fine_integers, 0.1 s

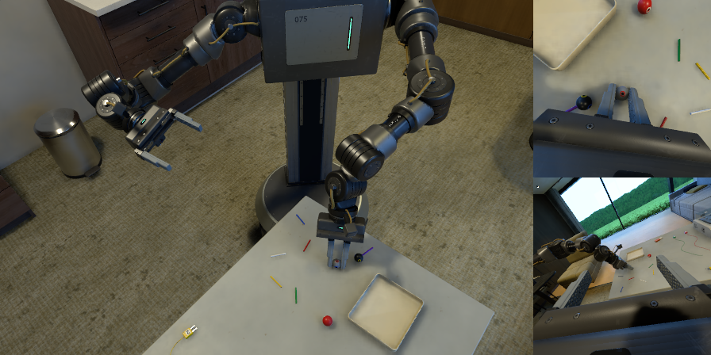R 506 -381 283, 57 82 -12, 78 -58 -23, 110. L 688 -36 15, 47 -12 -87, -25 -97 0, 22. Camera 1158 -176 868, -67 -2 -74, 5 100 -7
50590,-38112,28263,-17874,-6863,-14077,11000,68768,-3585,1536,29547,-3788,7723,2188

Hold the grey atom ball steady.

51555,-37203,27377,-18417,-6633,-14013,7000,68741,-3663,2419,29320,-3200,7476,0
